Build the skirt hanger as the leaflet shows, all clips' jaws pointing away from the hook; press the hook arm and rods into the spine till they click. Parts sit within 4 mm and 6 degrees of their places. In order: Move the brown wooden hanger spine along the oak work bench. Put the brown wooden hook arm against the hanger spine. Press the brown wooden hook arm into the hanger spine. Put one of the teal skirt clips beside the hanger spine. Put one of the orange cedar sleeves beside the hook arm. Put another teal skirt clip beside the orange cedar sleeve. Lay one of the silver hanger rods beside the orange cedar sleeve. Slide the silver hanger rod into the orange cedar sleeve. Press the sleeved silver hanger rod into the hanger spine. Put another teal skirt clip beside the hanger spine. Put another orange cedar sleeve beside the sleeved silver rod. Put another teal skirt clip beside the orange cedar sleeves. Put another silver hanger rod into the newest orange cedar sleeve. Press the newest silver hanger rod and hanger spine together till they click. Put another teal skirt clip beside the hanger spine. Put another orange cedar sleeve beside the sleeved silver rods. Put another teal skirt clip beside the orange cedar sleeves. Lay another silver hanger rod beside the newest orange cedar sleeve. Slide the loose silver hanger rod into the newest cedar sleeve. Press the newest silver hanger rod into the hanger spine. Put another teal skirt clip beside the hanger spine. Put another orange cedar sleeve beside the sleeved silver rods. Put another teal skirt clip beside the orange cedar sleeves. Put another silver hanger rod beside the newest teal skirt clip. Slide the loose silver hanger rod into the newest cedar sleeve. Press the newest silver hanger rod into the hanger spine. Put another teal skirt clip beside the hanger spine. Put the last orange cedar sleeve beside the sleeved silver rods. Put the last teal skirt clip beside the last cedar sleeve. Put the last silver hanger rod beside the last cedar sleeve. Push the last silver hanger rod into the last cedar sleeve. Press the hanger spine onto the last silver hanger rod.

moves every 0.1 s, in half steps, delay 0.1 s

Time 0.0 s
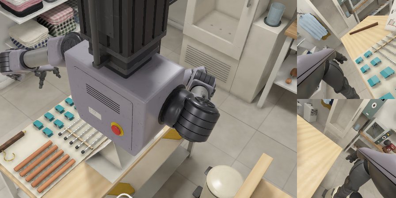C547 R570806550500600500562500578096t515488623i526605624m505606625r484606622l460602603e558707465 L384806564500600500438500421096t515512623i526395624m505394625r484394622l460398603e381709486

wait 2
Lr501511501l500502501
Lr504542494l505524507
Lr505564467l511553495
Lr504553447l512561468
Lr501525456l508541453
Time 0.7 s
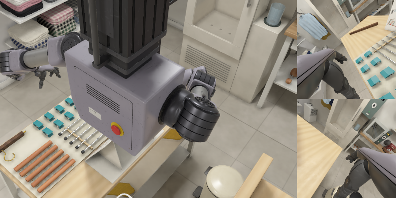C547 R570806550500600500562500578096t515488623i526605624m505606625r484606622l460602603e558707465 L384806564500600500438500421096t515512623i526395624m505394625r487435615l466423610e381709486

Lr500504477l502512464
Lr500501493l499499484
Lr500500495l500499494
Ll500500496
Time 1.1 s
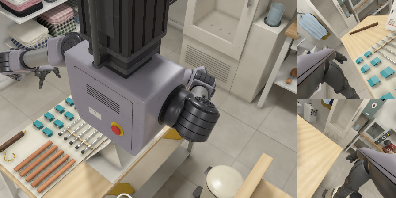C547 R570806550500600500562500578096t515488623i526605624m505606625r484606622l460602603e558707465 L384806564500600500438500421096t515512623i526395624m505394625r489461570l473462563e381709486

Rr501490501l500498501
Rr504458494l505476507
Rr505436467l511447495
Rr504447447l512439468
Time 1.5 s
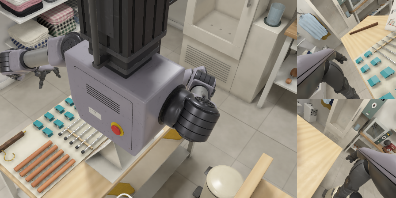C547 R570806550500600500562500578096t515488623i526605624m505606625r485592623l461597606e558707465 L384806564500600500438500421096t515512623i526395624m505394625r489460567l473462560e381709486

Rr501475456l508459453
Rr500496477l502488464
Rr500499493l499501484
Rr500500495l500501494
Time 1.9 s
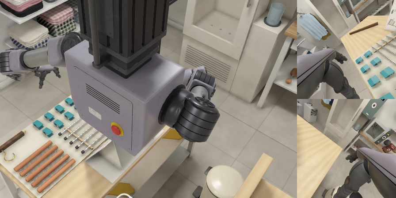C547 R570806550500600500562500578096t515488623i526605624m505606625r489540572l473536566e558707465 L384806564500600500438500421096t515512623i526395624m505394625r489460567l473462560e381709486

R502500501l500500496
R507500503504502501500
R518502509513506503500
R530502517523510503500
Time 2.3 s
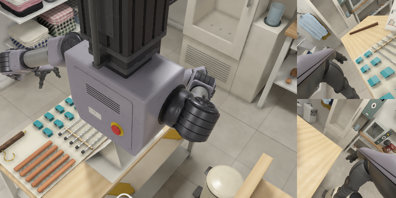C547 R570806551500600501562499578096t515488623i526605624m505606625r489540567l473538560e558708465 L383806564500600500438500421096t515512623i526395624m505394625r489460567l473462560e381709486

R542500518532514505500
R555494521539516509500
R568486524546514509500
R580474519553512507500e525540463
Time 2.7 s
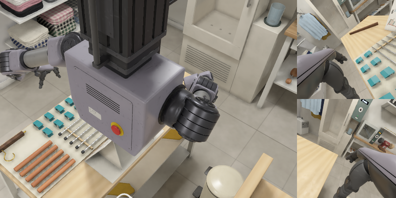C547 R579805556496597524570486570096t515488623i526605624m505606625r489540567l473538560e561713461 L384806564500600500438500421096t515512623i526395624m505394625r489460567l473462560e381709486

R590458513561510508500
R599436505565504506500
R605414495565494499500e534544445
R603388483566484492500e537540442
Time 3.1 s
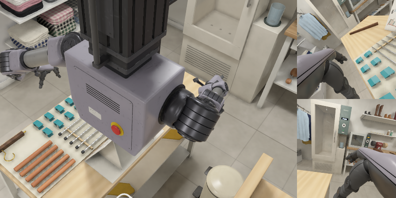C547 R598795561493577563576463554096t515488623i526605624m505606625r489540567l473538560e568721452 L383806564500600500438500421096t515512623i526395624m505394625r489460567l473462560e382709487

R595368469561474485500
R582356450554464477500
R560354433545454472500
R538362418532448467500
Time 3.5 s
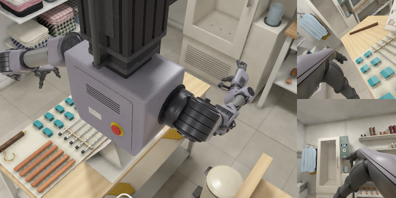C547 R621762554481540590557430543096t515488623i526605624m505606625r489540567l473538560e580729436 L384806564500600500438500421096t515512623i526395624m505394625r489460567l473462560e381709487

R520378405517444463500
R508394398504442460500
R505414396492448455500
R508430395482454452500
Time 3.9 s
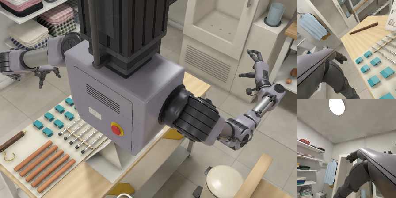C547 R624739536459539582520416550096t515488623i526605624m505606625r489540567l473538560e588730426 L384806564500600500438500421096t515512623i526395624m505394625r489460567l473462560e381709487

R511442398474462453500
R517452406471472456500
R520460415472480459500
R521466427475488464500
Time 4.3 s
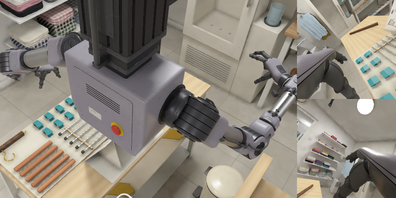C547 R627726510459570558472430565096t515488623i526605624m505606625r489540567l473538560e600725413 L383806564500600500438500421096t515512623i526395624m505394625r489460567l473462560e381709487

R519474441480492471500
R515478453482494478500
R510484469486498486500
R505492484493498492500
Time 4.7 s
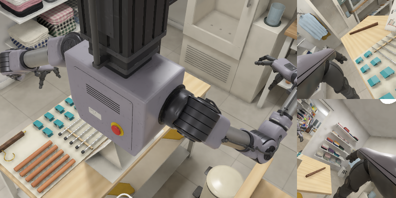C547 R631722499471584545457446572096t515488623i526605624m505606625r489540567l473538560e603723409 L384806564500600500438500421096t515512623i526395624m505394625r489460567l473462560e381709486

hold
R500500500500500500500
hold
hold
L500482500
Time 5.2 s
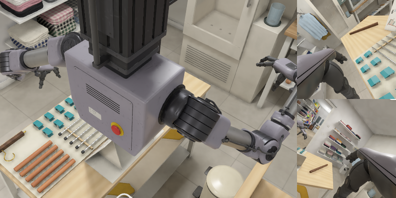C547 R632721496474587543455450574096t515488623i526605624m505606625r489540567l473538560e604722409 L384806564500600500438500421096t515512623i526395624m505394625r489460567l473462560e381709487

L499464502
R499500502 L499458502
L502458501
L501472498
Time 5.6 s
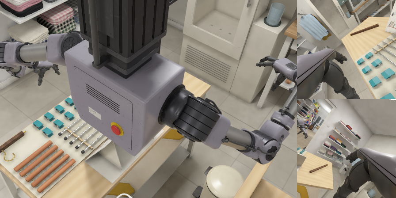C547 R632721497473586543455450574096t515488623i526605624m505606625r489540567l473538560e604722409 L383799565500600500438500421096t515512623i526395624m505394625r489460567l473462560e377699488

hold
hold
hold
hold
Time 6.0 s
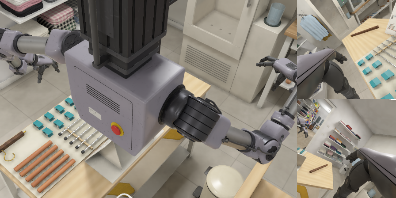C547 R632721496474586543455450574096t515488623i526605624m505606625r489540567l473538560e604722409 L384796564500600500438500421096t515512623i526395624m505394625r489460567l473462560e376690492

hold
hold
L509498505
L532490521500500497500
L565480540501500496500
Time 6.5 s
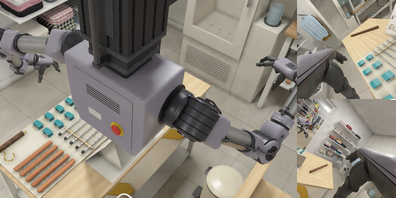C547 R632721496474586543455450574096t515488623i526605624m505606625r489540567l473538560e604722409 L387795566501600500438500421096t515512623i526395624m505394625r489460567l473462560e376689494

L600468558501500493500
L632454566502500491500
L661438568500500490500
L678422559499500492500
